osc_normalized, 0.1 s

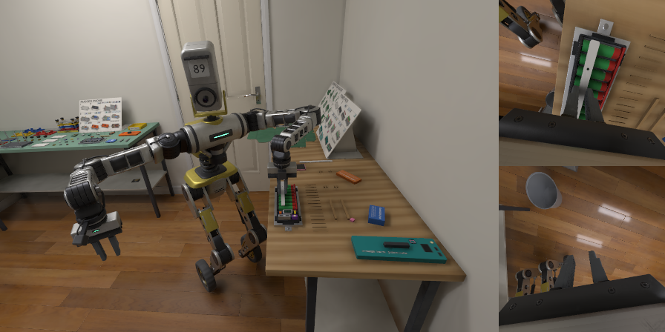R 361 -539 92, -1 0 -100, -17 -99 0, 27. L 413 92 55, 0 0 -100, 65 76 0, 13. Base. Camera 1044 -454 612, -75 47 -46, 57 82 -9

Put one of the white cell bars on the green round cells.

[0.000, 0.000, 0.000, 0.000, 0.000, 0.000, 0.51, 0.003, 0.003, -0.029, 0.000, 0.000, 0.000, 1.00, 0.000, 0.000, 0.000]
